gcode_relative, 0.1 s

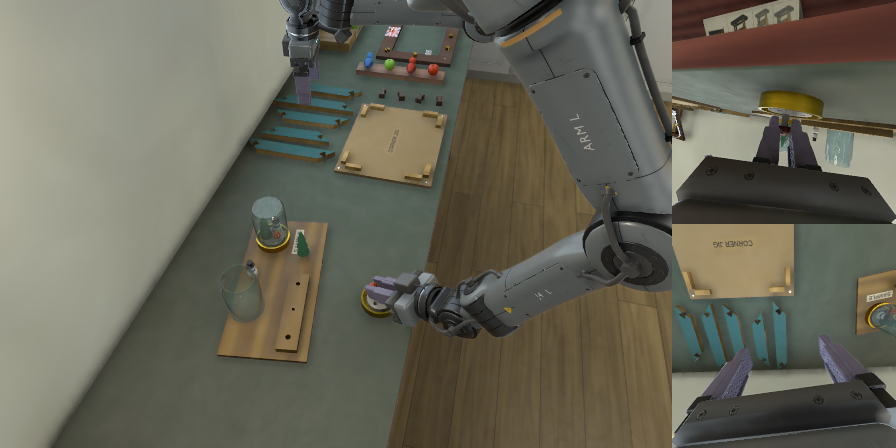R 298 -254 1046, 0 0 -100, 0 100 0, 94. L 108 147 858, 73 -48 -49, 55 84 0, 16. Base. Camera 83 683 1657, 12 -65 -75, -99 -14 -4

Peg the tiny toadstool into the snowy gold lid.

T2 G91 G1 X0.0 Y0.0 Z2.0 A0.0 B0.0 C0.0 S8.1
